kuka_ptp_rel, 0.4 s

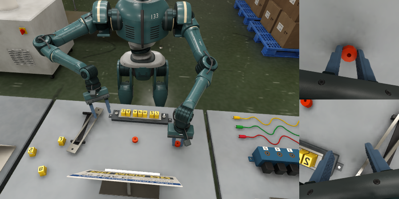R joints 68 59 -84 117 -120 63 36, 467 -198 92, 37 20 -91, 45 -89 -1, 61. L joints 68 18 -76 51 -110 81 26, 595 168 17, 1 -1 -100, -9 -100 1, 27. Torso joints 466. Base. Camera 1100 9 822, -71 3 -71, 2 100 2

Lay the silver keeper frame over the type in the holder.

R: PTP_REL {A1 -0.78, A2 0.10, A3 1.49, A4 -1.96, A5 -4.17, A6 5.10, A7 14.27}
L: GRIP(1.1)
